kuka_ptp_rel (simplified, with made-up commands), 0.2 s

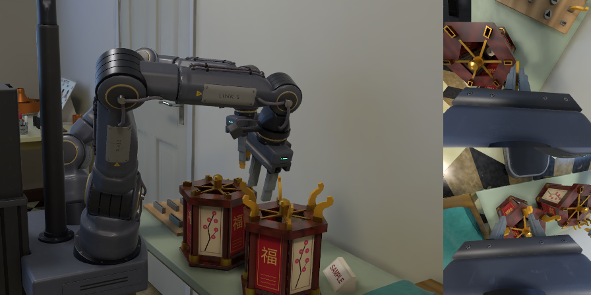R joints -64 -16 -80 93 -19 89 -15, 321 -409 292, 0 29 -96, 1 96 29, 48. L joints -26 48 25 63 -33 87 -24, 487 -67 269, 1 0 -100, 97 26 1, 5. Torso joints 447. Base. Camera -312 -1381 642, 47 85 -22, 88 -48 2

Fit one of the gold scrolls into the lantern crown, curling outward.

L: PTP_REL {A1 -4.21, A2 0.82, A3 3.26, A4 -0.62, A5 -0.12, A6 2.43, A7 -7.13}
L: GRIP(0.2)
